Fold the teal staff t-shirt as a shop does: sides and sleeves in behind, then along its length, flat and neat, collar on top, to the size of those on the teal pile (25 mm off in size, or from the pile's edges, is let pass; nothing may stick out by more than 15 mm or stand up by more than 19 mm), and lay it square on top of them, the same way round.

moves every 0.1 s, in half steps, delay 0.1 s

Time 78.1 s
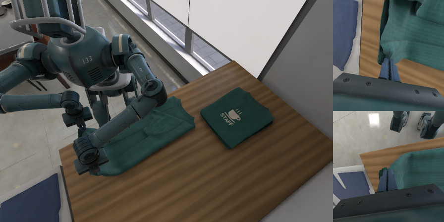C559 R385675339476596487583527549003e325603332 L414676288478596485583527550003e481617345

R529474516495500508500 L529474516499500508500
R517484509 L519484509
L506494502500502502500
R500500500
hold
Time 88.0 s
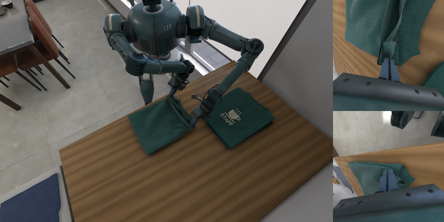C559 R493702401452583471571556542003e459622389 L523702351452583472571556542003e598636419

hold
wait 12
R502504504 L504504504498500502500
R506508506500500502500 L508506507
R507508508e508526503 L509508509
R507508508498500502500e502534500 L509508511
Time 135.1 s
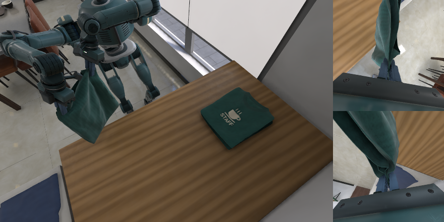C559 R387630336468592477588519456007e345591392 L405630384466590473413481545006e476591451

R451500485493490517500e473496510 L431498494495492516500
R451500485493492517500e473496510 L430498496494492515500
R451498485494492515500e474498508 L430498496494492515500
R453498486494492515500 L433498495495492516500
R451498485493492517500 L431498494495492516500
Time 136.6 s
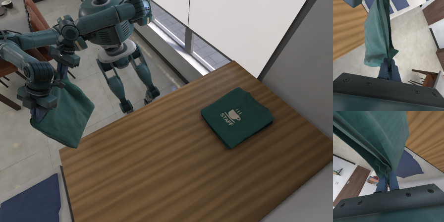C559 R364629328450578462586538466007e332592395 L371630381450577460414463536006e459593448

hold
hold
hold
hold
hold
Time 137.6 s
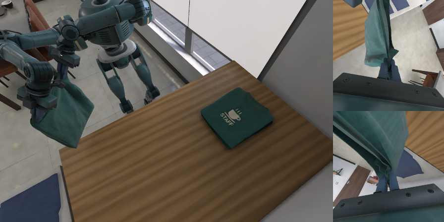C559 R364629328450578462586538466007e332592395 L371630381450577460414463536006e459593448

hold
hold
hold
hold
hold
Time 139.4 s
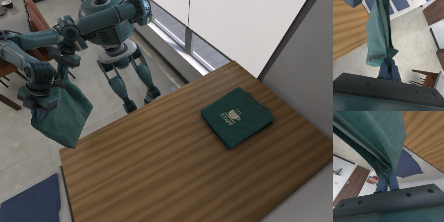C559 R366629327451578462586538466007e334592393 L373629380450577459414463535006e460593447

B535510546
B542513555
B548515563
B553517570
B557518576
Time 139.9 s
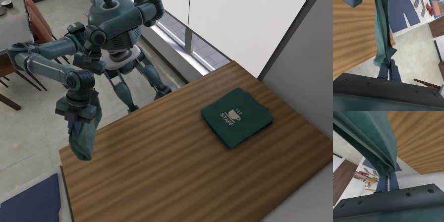C559 R412629310458578454591538482007e369592370 L410630364458577451409463519006e484593446

B558519577
R500498500 B557519575
B555519574
B552518571
B548515564
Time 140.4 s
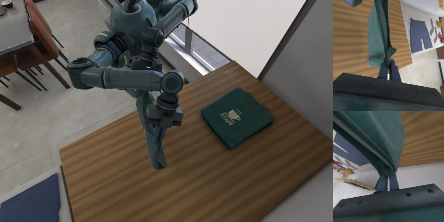C559 R483629301471578445592539506007e432592347 L467630352472577442407462495006e522593451

B542513555
B534510546
B525508534
B517505522
B507502509
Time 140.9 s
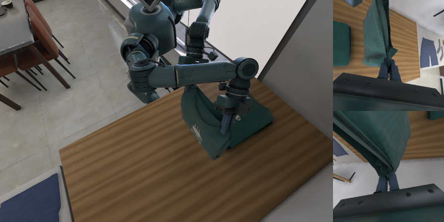C559 R545629309484578439588539526007e479592342 L518630355485576437411462475006e546593462

hold
hold
hold
hold
hold
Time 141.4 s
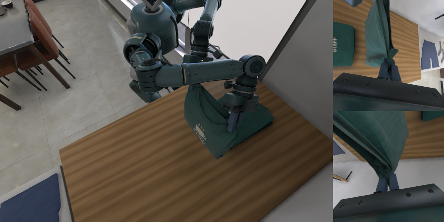C559 R549629310485578439588538528007e482592342 L521630356486576437411462474006e547593463

hold
L500500500
R500500500
hold
hold
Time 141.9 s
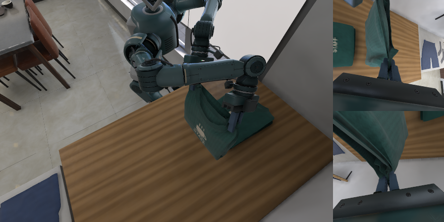C559 R549629310485578439588539528007e482592342 L522630356486577437411462474006e547593463

hold
hold
hold
hold
hold
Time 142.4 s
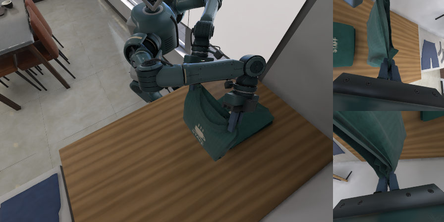C559 R549629310485578439588538528007e482592342 L522630356486577437411462473006e547593463

hold
hold
hold
hold
hold
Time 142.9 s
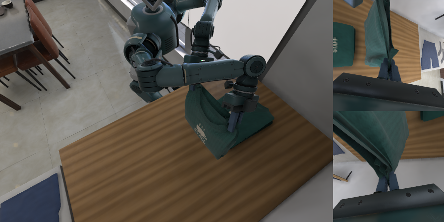C559 R549629310485578439588538528007e482592342 L522630356486577437411462474006e547593463

hold
hold
hold
hold
hold
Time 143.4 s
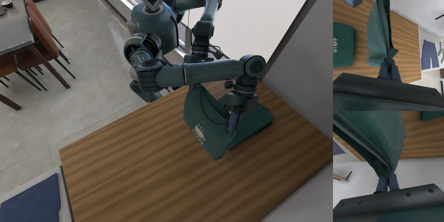C559 R549629310485578439588538528007e482592342 L522630356486577437411462473006e547593463

hold
hold
hold
hold
hold
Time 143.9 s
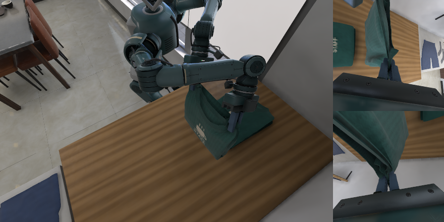C559 R549629310485578439588539528007e482592342 L522630356486577437411462473006e547593463

hold
hold
hold
hold
hold
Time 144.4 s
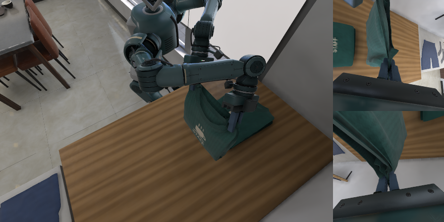C559 R549629310485578439588539528007e482592342 L522630356486577437411462473006e547593463

hold
hold
hold
hold
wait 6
R500520500 L498520501
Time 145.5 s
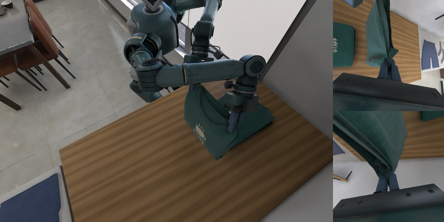C559 R549629310485578439588539528007e482592342 L522630356486577437411462473006e547593463

R500538500 L498538501
R500532500 L500530500
R500512500
R500500500500500500500
hold
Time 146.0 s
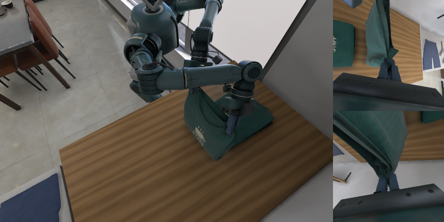C559 R549635310485578439588539528007e482594341 L522635356486577437411463473006e549595463

hold
hold
hold
B502503500
B508510500
L501500504 B515518500
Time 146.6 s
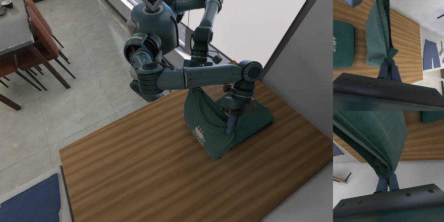C559 R549635310485578439588539528007e483594341 L522635356487577437411463473006e549595463

B522524500
B526529500
B528532500
B527532500
B525529500
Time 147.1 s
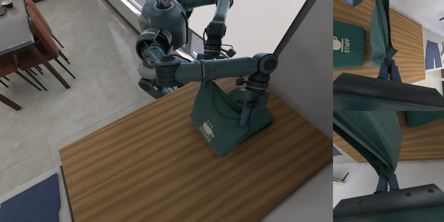C559 R565635319485578439588539528007e498594349 L537635365487577437411463473006e564595472

B521524500
B516518500
B509511500
hold
hold
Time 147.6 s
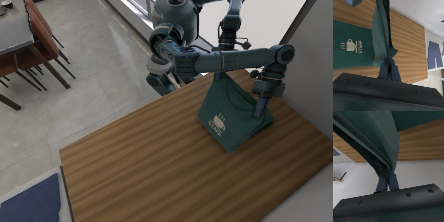C559 R579634327485578439588539527007e512594357 L551635372486576437411462474006e578595479

hold
hold
hold
hold
hold
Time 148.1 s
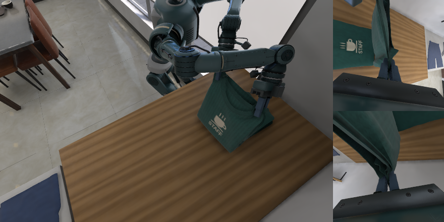C559 R578634326485578439588539527007e511594357 L551635372486577437411462474006e578595479

R500500500 L500500500
hold
hold
hold
hold
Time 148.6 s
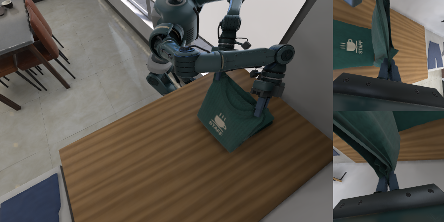C559 R578634327485578439588539528007e511594357 L551635372486577437411463474006e578595479

hold
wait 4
R516512509 L515512512
R532526518 L531524521502500499500
R541532523501498497500 L541530523502498499500
R538532522 L539530524501498497500
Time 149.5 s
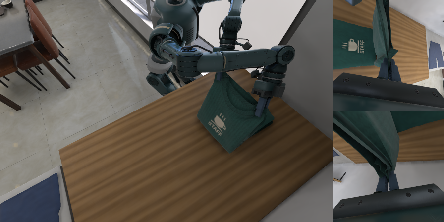C559 R581637328485578439588539527007e515594358 L554638374487577437411463473006e581596481

R535532521501498497500 L534530524
R535532521501498496500 L536530523
R535534521 L535534521502498499500
R535534519 L533534520501498497500
R535536519 L533536520
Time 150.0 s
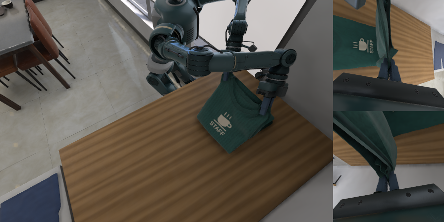C559 R591646334487579440589536529007e523597360 L564647380488577438411464472006e588599487

R532536518501498497500 L533536520
R532538518 L533538520502498499500
R532538518 L533538520
R532538518499498498500 L530538519
R532540518501498497500 L530538519501500497500
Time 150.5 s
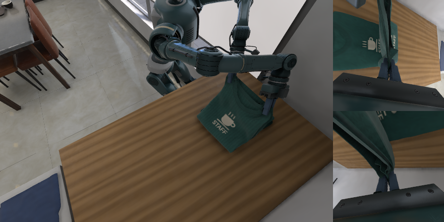C559 R600656340488580441589535529007e533601364 L573657386490578439411466471006e593603492

R530540519 L530538519
R530538517 L530536517
R530538517499498498500 L532538518500498500500
R532538518 L530538519
R532538518501498497500 L530538519501498497500
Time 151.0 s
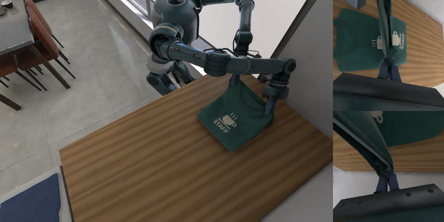C559 R608667345490580441589534530007e541607368 L581667390491579439410467471006e597609496

R530538517 L530538519
R530540517 L532538518
R530536517499498498500 L530536517500498500500
R519522510 L517522511
hold
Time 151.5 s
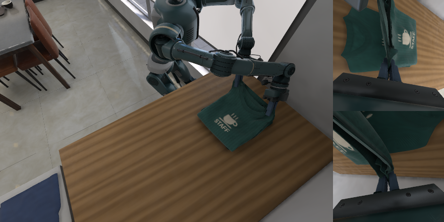C559 R617677350491581441589533531007e549614374 L589678395492579439410468470006e601614501

L500500500
hold
hold
hold
hold
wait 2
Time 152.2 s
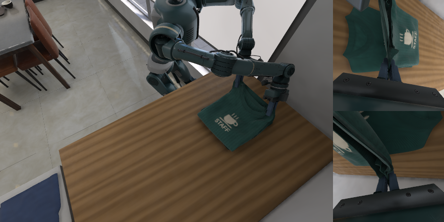C559 R617678350491581441589532531007e550614375 L590679396492579439410468469006e601615501

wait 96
R508508505 L507508506
R514518510499498498500 L513516512499500498500
R517522513 L517520513
R517522511497498497500 L517520513499498498500
R517520511 L517520513
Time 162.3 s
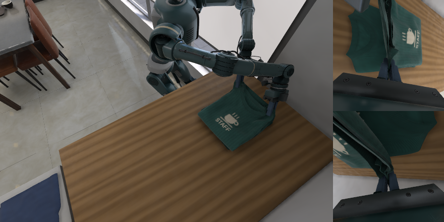C559 R620681352492580441589532532007e552617377 L593682398493579439410468470006e602617503

R517520511 L517520513
R517522513499500498500 L517520513499498498500
R517522513497500497500 L517520513
R515522512497498497500 L516520513
R517520511 L517520513499500498500
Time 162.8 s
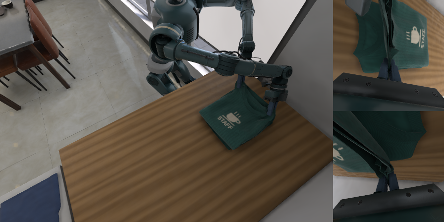C559 R624687355494579439590531531007e556621382 L597688401494579438410469469006e603619505

R517520511 L517520511
R517520511497500499500 L517520513
R517520511 L517520513
R517522511 L517520513
R519520510499498496500 L517520513
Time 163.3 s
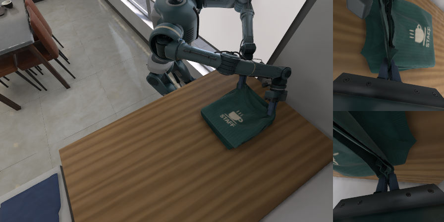C559 R629693358494578438590531531007e560627388 L602693404495578438410470469006e605624508

R519522512 L517520513499498498500
R519522510 L517522511
R514522508 L514522510
R510514505 L510514505
hold
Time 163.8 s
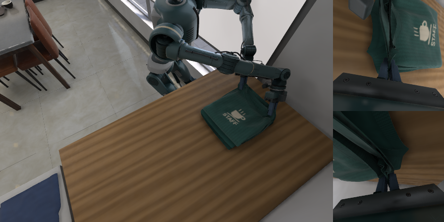C559 R632698361495578438590530531008e563633395 L606699407496578438410470469006e605628511

L501502502
R502504499
hold
hold
R502500499500500500507 L501498502500502500507
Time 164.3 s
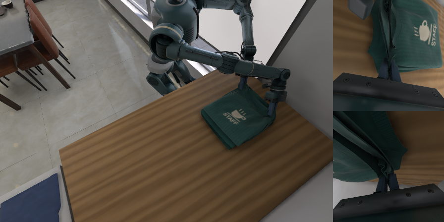C559 R633698361495578438590530531008e563634396 L606699407496578438410470469006e606628511

R504498499500500500519 L501494502500502500519
R504496501 L503492501
R503494501499500498500 L502492499
hold
L500498500
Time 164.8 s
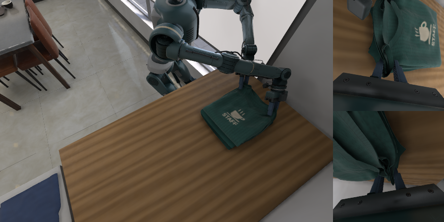C559 R633697361496578438590530531027e564634397 L606698408495578438410470469025e606628512

R502498499 L503498501501500497500
R505496502501500497500 L505498502501498497500
R511498507503498497500 L511498507503496497500e499484498
R516500509504494494500 L517498511504496494500e499480498
R520502514504494492500 L521498511504496492500e499480498
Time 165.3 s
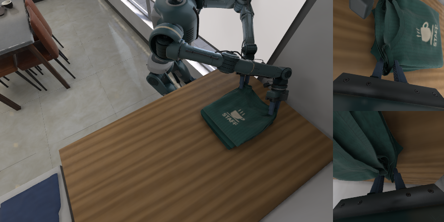C559 R635697362498579439590528532027e564634397 L608697409498579439410473467025e606626511

R521500511504494492500 L521500511504494492500
R522500513504494494500 L522500513504494492500
R521500511504494494500 L522500513504494494500
R522502513505494492500 L524500513504494492500
R520502514505494492500 L524502513505492490500
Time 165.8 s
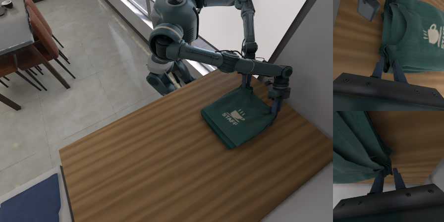C559 R640697365507581442590520539027e564634398 L612697411506581442410480462025e605621511

R521502511505494490500 L524502513507492489500
R521502511505492490500 L519504512507492491500
R519500510507492491500 L517504511505494492500
R519500512507492491500 L517502511505494492500
R519500510505494492500 L517500511505494492500
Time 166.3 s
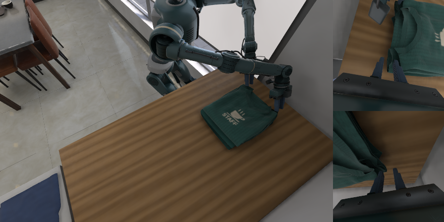C559 R646697369518583447589510545027e564632396 L618698415517583447411490455025e605617510

R516500509504494492500 L516498509505494492500
R514498510504494492500 L516498509505494492500
R514498510505494492500 L514500508504494492500
R514498510505494492500 L514500508504494492500e494486489
R514498508504494492500 L514498508505494492500
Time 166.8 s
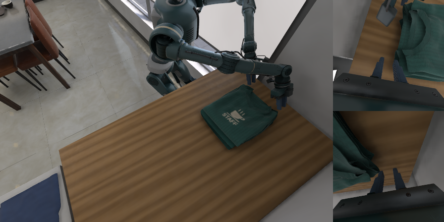C559 R650697371527584452586501550027e563632394 L623697417527584452413499450025e604614509

R510492505502496495500 L511490507504496494500
R510484505503498497500 L509484507
R511480507503498497500 L508480505501498497500
R509480507 L508480505
R508480504501498497500 L508480504501498497500
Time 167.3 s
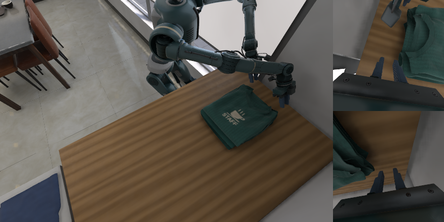C559 R653693373532584455585496553027e563630394 L625693419532583455415504447025e603610508

R508480504501498497500 L508482505501498497500
R505488502 L505488502502498499500
hold
hold
hold
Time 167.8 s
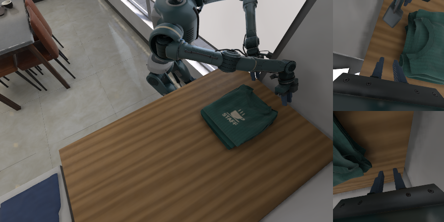C559 R654690374533583456584495554027e563629394 L627690420533584456416505446025e602608509

R494494496506512493503
R491488493513526489500
R490482489515530488500
R488484491517530487503
R488484491516530486500
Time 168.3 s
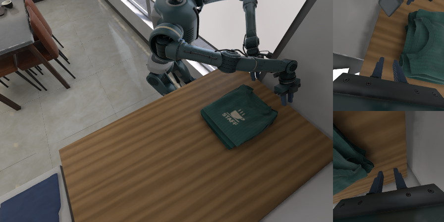C559 R653687372532585458591484538033e562627391 L627690420533584456416505446025e602608509

R488486491514530486500
R490484491515530488500
R490484491517530487504
R490484489516530486500
R488486491514530486500e492482484
